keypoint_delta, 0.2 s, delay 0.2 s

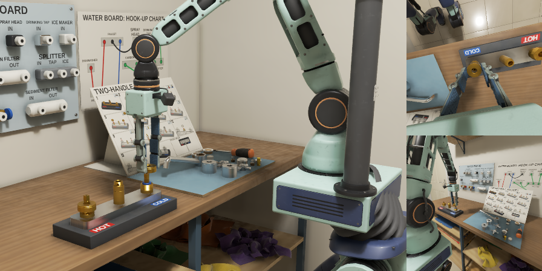R -134 339 1240, 1 100 0, -52 1 -86, 40. Base. Camera 467, 0 21 98, 100 -1 0

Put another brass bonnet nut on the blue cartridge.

R497501505493501489503500506 B500500500
